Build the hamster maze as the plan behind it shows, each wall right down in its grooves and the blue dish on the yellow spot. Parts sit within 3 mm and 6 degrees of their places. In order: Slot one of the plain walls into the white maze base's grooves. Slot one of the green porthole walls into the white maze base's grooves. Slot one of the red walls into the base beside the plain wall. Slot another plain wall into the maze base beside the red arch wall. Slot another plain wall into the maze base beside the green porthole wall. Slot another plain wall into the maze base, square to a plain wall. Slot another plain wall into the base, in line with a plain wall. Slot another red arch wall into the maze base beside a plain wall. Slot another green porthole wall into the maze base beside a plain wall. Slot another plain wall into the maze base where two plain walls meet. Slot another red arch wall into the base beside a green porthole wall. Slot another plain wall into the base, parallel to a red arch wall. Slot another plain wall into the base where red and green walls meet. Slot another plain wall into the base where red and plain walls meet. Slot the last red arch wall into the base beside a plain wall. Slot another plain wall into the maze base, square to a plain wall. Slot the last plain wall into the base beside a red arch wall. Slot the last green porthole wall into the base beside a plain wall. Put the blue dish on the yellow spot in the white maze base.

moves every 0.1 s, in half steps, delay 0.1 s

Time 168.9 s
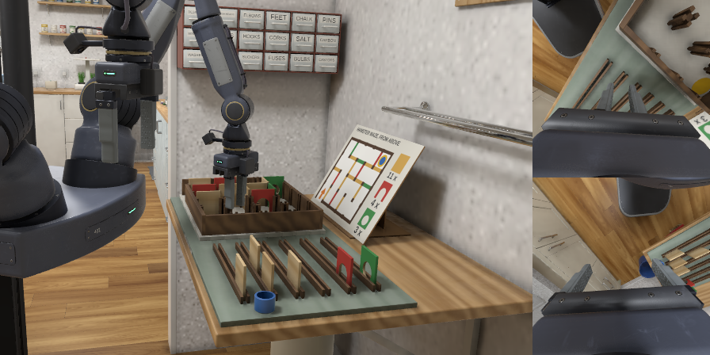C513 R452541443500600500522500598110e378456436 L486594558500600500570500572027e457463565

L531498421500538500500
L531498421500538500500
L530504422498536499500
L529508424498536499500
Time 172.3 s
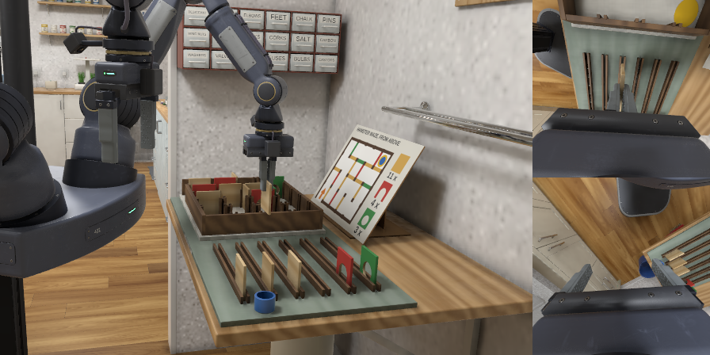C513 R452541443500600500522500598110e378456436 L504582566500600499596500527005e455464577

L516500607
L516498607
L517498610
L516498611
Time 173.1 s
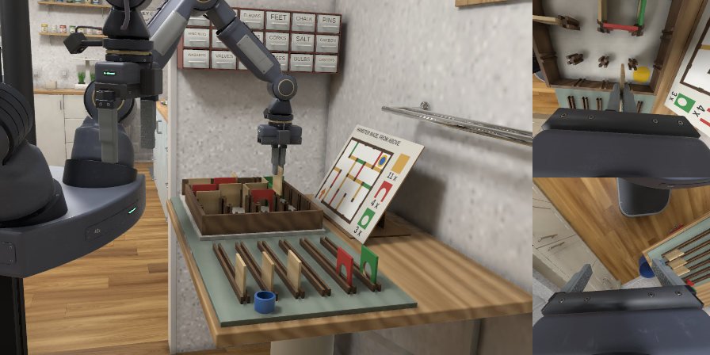C513 R452541443500600500522500598110e378456436 L512583612499600499596501527005e457471594

L510506573
L506510545
L502512520
L499512502
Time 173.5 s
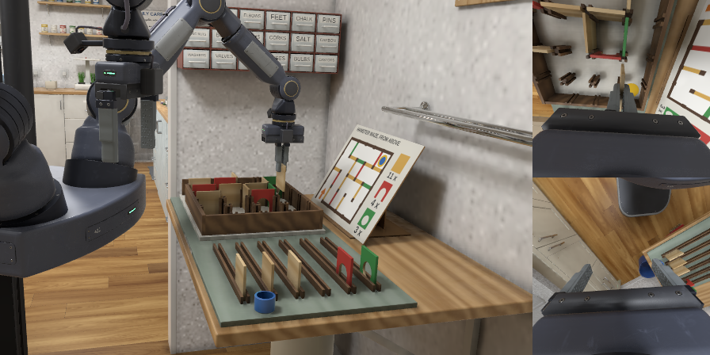C513 R452541444500600500522500598110e378456436 L514585623500600499596501527005e460475599

L498508499
hold
L498500499
hold
hold
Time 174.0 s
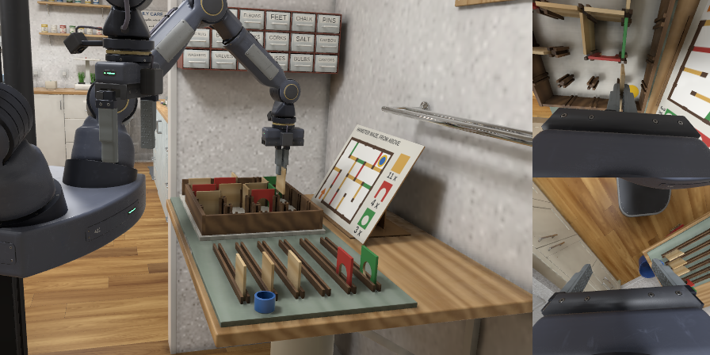C513 R452541444500600500522500598110e378456436 L514586623500600500596500527005e460476599

hold
L497500501
L497506501
L497516501
L498524499
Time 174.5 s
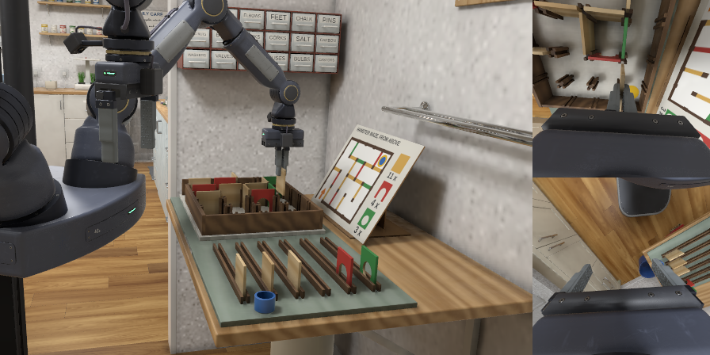C513 R452541444500600500522500598110e378456436 L514588623500600500596500527005e461477599

L498530499
L498534499
L498540499
L498546499
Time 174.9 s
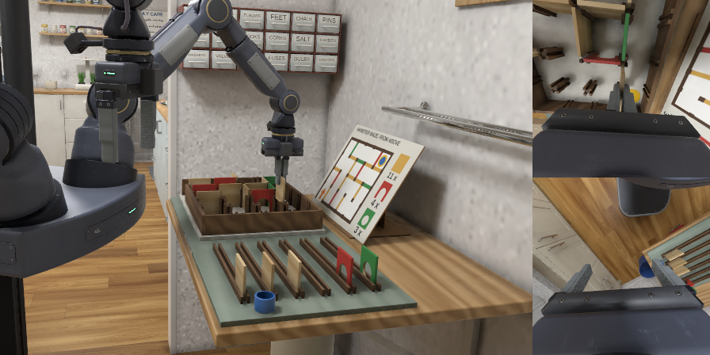C513 R452541444500600500522500598110e378456436 L514596623500600500596500527005e465481600

L497548501
L497542501
L498528499
L498516499
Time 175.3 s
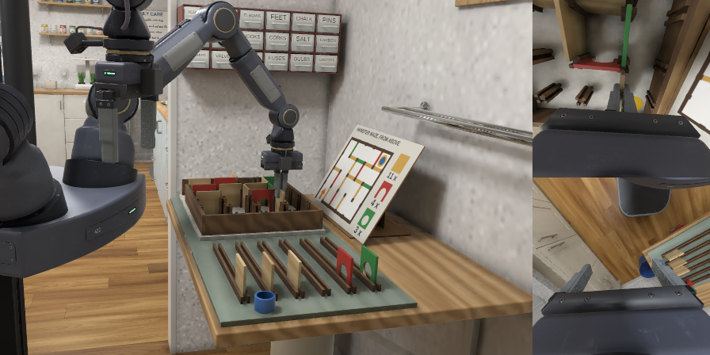C513 R452541444500600500522500598110e378456436 L514605623500600500596500527005e468486602

L498506499501500498514
hold
L498500499500500500500
hold
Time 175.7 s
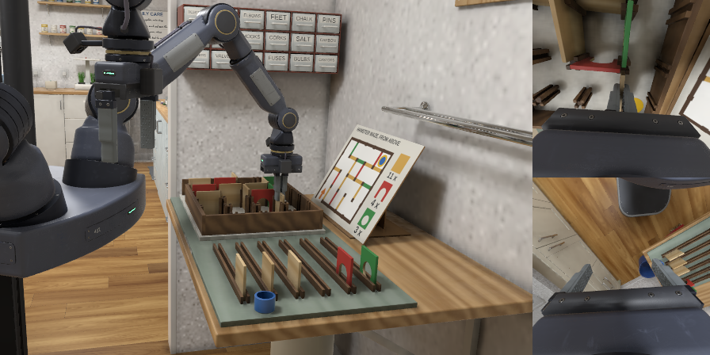C513 R452541444500600500522500598110e378456436 L514606623500600500596500527017e469486602

hold
hold
hold
hold
